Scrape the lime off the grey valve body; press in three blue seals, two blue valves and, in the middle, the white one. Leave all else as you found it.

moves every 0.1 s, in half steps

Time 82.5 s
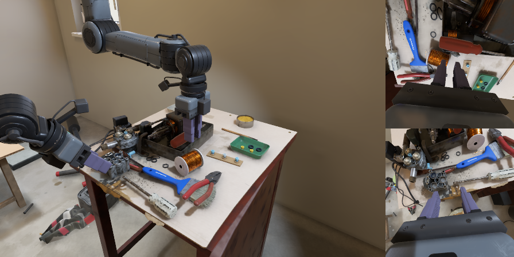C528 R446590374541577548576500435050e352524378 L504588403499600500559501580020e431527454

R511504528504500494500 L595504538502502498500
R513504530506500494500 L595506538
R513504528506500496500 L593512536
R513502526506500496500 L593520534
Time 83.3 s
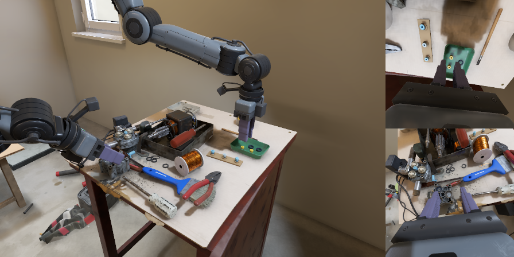C528 R451591385546571553576500435050e352524380 L545597418500600501560500580020e465517450

R500500504502500500500 L548518517
L522508511
R498500500500500500500 L504506502
hold
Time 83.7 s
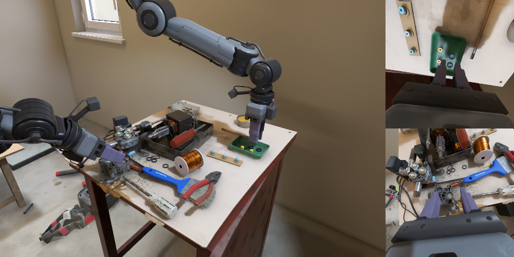C528 R451591385546571554576500435050e351524379 L551600420500600500560500580020e474512450

R500500500
hold
hold
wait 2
R498500500
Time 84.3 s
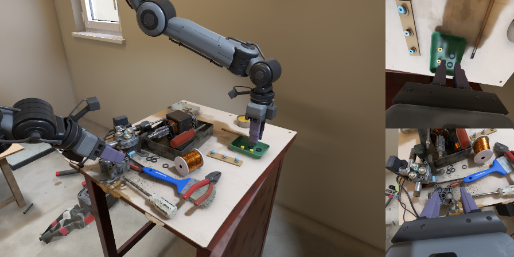C528 R451591385546571554576500435050e351524379 L552600420500600501560499580020e474512451

hold
hold
hold
R512504518 L494518508498502500500
R525508533e508500498 L488536514
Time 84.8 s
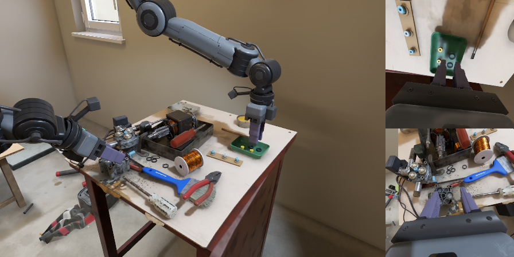C528 R451591387546571554576500435050e352524380 L551601421500600500561500580020e474512451

R525512535e508502492 L490532514
R519514522 L496520504
R510516508 L498516500
R504516504 L500514502
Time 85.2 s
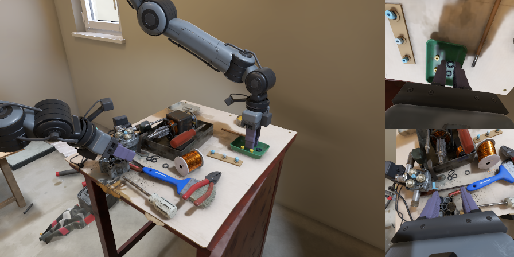C528 R456595392546571554576500435050e353524379 L550607423500600500561500579020e475512451

R500518502
R500518500 L500502500
R500514498
R498514500
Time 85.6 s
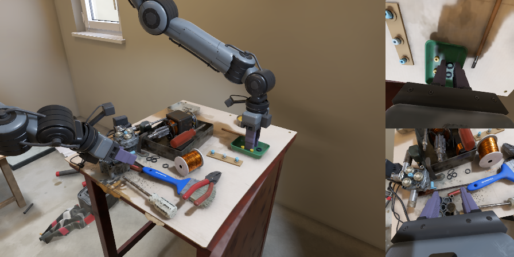C528 R456597392546570554576500435050e354524378 L550608423500600500561500579020e475511451

L498500500500500500492
R496512498
hold
hold
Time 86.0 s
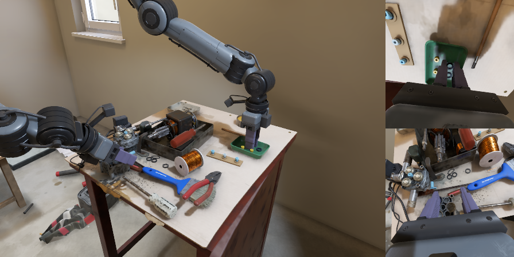C528 R456597392546570555576501435050e355525378 L550608423500600500561500579013e475511451

hold
hold
R498508500 L500484500
R498504500496500500500 L498470498
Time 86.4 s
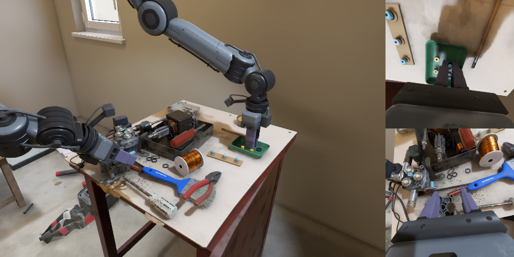C528 R456597392546570555576501435050e355525378 L550606423500600500561500579013e474512451

R498504500490500504500 L490464494
R498504500484500510500 L480464491
R498504500484500512500 L478464491
R498504500484500512500 L476466489
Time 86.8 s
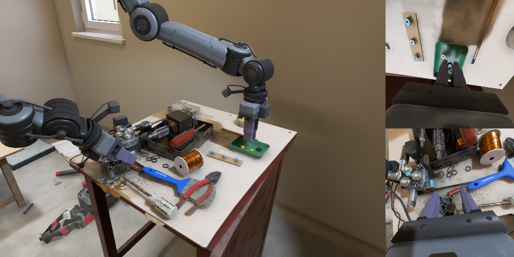C528 R456598393541577549576501435050e354524379 L546598421500600500561500579013e467516453

R498504500484500512500 L470472485
R496502498484500512500 L461480481500498502500
R496502498484500512500 L457484479
R498500500486500510500 L453482475
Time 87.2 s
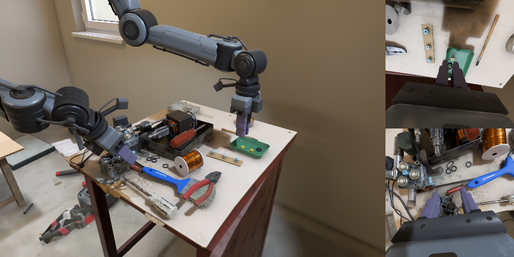C528 R456598393533586539576500435050e354525377 L539593417500600500560500580013e458520452

R498496500492500506500 L437478468
R500492500 L421474460
R500486500 L411480460
R498482496 L409488462502498500500
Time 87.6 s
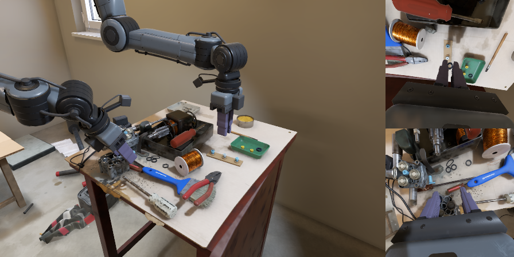C528 R456596392531588536576500435050e353525377 L522587409500600499560500580013e444525451

R485482468504500498500 L405494464
R470482437508500494500e485494520 L405498464
R460484423508500492500e488496510 L403500465
R460484423508500492500e500500502 L405498464
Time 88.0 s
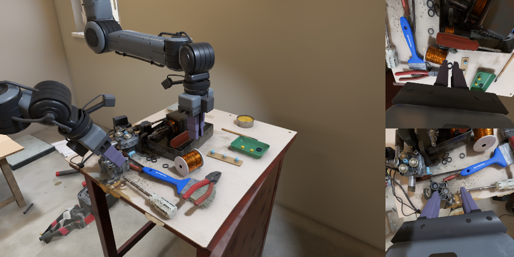C528 R450592381534585540576500435050e351524380 L501586402500600500559499580013e430527455

R462484431510500494500e508504490 L407498466
R466486439510500494500e514504482 L407498466
R477492457 L405500464498498502500
R491496480 L405504466
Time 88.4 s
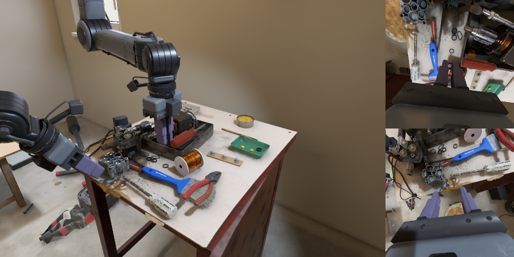C528 R442589368538581544576500435050e352524378 L480586394500600500559500581013e421526462

R500498494 L407514472
L409524474500500500500
L413528474
L423528478
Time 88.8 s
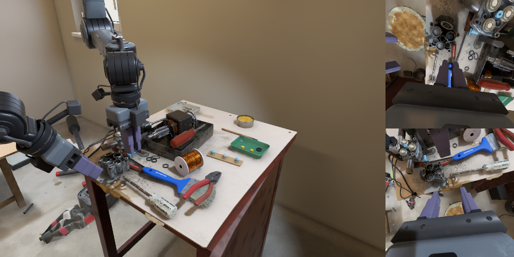C528 R442589367538581544576500435050e353525377 L459590388500600500559500581013e422526469

L450520487
L478510495
L494502498
hold
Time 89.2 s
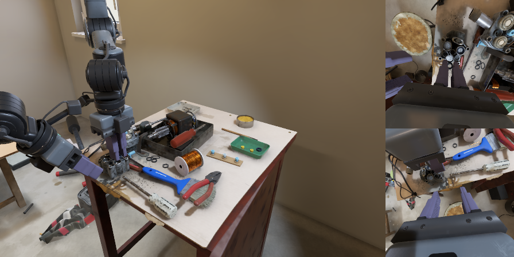C528 R442589367538581544576500435050e353525377 L452593386500600500559500581013e423526471

hold
L500500500
L498502500
L494510504500498500500
L490520508
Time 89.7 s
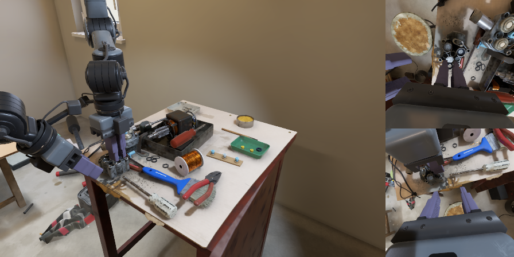C528 R442589367538581544576500435050e353525377 L451595387500600500558500582013e423526471

L492520508
L496512504
L500506498
L500504498500500500506
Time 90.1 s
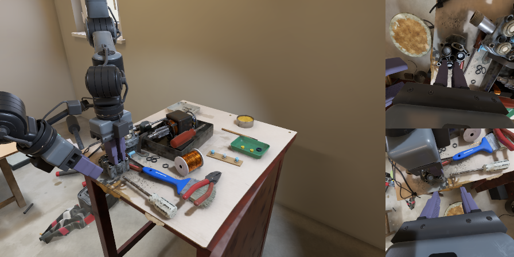C528 R442589367538581544576500435050e353525377 L451597387500600500558500582015e423525472

hold
hold
hold
hold
hold
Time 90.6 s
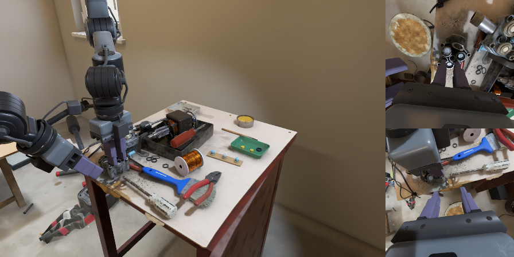C528 R442589367538581544576500435050e353525377 L451597387500600500558500582020e423526472

L500488500
L506476502
L532464505
L560458510
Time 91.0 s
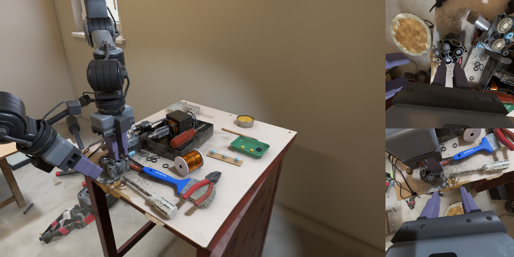C528 R442589367538581544576500435050e353525377 L454592388500600500558500582020e422525471

L584464516500502500500
L596476517
L601488521
R500500500502500498500 L601496523
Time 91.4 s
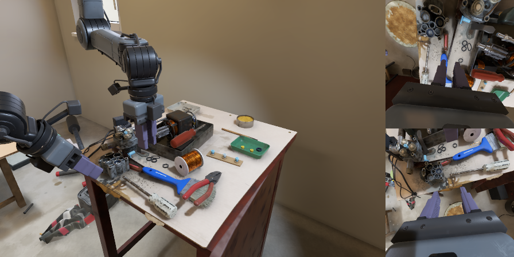C528 R442589367538581544576500435050e353525377 L474587392500600500559501581020e420526464

R506502506 L601500525
R512504512504500496500 L601504525502502498500
R516504516506500496500 L603504525
R514504516506500496500 L603504527
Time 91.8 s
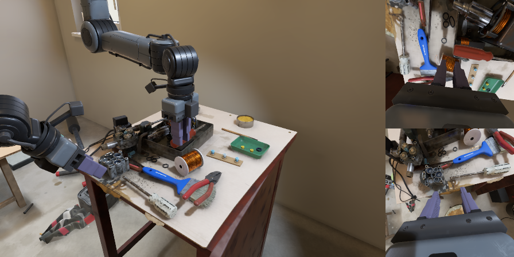C528 R445590369540579547576500435050e354525377 L497588397500600500559500580020e429527456

R516502516506500496500 L601504525500500500500
R514502516506500496500 L601504527
R516502516504500494500 L601504527
R514504516504500496500e498502490 L599506527500502498500
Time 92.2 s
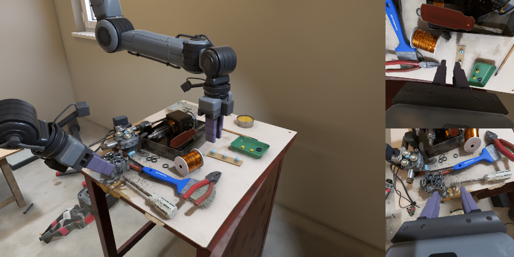C528 R448590373543575550576500435050e355524378 L519589403499600500559500580020e444524450

R512504516506500496500e496504482 L597514529
R514502514506500496500e500504486 L597520529
R514504516506500496500 L595526534
R514504516504500496500 L591532536
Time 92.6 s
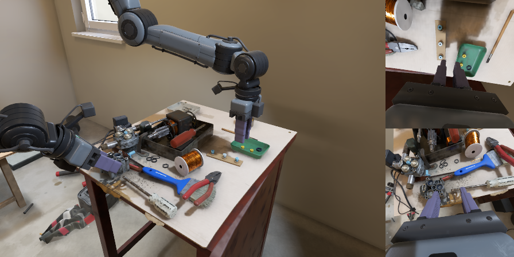C528 R451591376545572553576500435050e355525375 L541593410500600500560500580020e463518448

R508502510502500498500 L585532534
R502500502 L575528528
L551518519
L522508509500502500500
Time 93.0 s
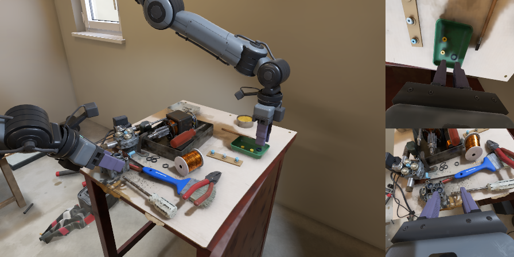C528 R453591377546571554576500435050e356525375 L557599416500600500560500580020e481506446

L504504504
L500502500
hold
hold
R512504518 L494520508
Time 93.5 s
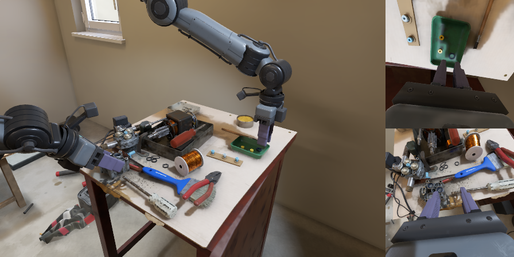C528 R452591377546571554576500435050e356525375 L557599417500600500561500579020e483504446

R525508533 L488538514
R527512535 L492532512
R519514524e504502492 L498518504
R510514510 L500514500
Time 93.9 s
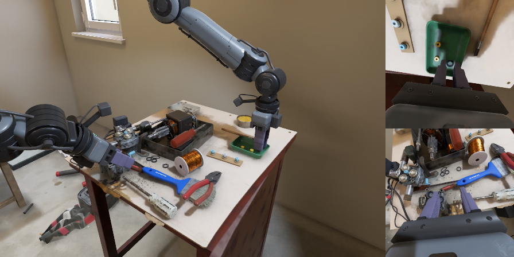C528 R457594384546571554576500435050e358525376 L556606419500600500561500579020e485502445

R502516502 L498514500
R500518502 L500508502
R500518500
R500514500
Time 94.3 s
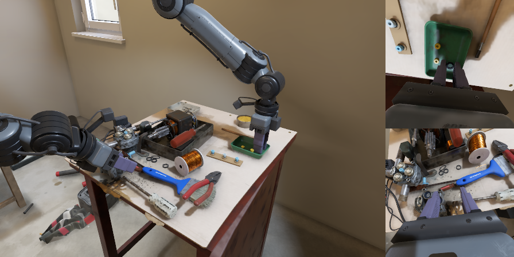C528 R458597384546571554576500435050e358525374 L556608419500600500561500579020e487499443

R498514500
L500500500500500500493
hold
hold
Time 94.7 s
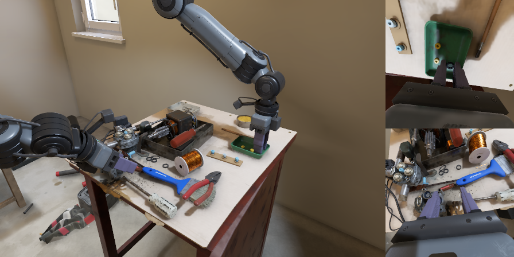C528 R458597384545570555576501435050e359525374 L556608419500600500561500579020e487499443

hold
hold
L500500500500500500497
hold
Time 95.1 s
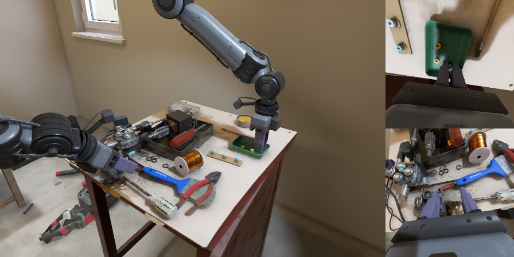C528 R458597384545570555576501435050e359525374 L556608419500600500561500579011e487499443

hold
R498506500 L500486500
R498504500 L498470500
R498504500492500504500 L488466498
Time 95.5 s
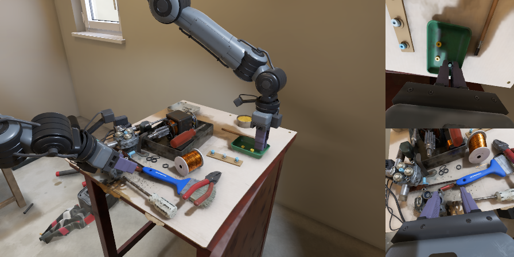C528 R458597384545571554576501435050e359525374 L556605419500600500561500579012e483504446

R498504500486500508500 L480464493
R498504500484500510500 L478464491
R498504500484500512500 L476466491
R498502500484500512500 L470472487500498500500
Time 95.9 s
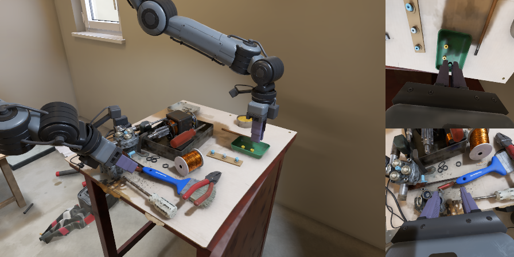C528 R458598384539579547576500435050e358525375 L551596417500600500561500579012e474512450

R498502498484502512500 L460482483
R498502498484502512500 L453486481
R498500500484500512500 L453482481
R498496500 L439476474
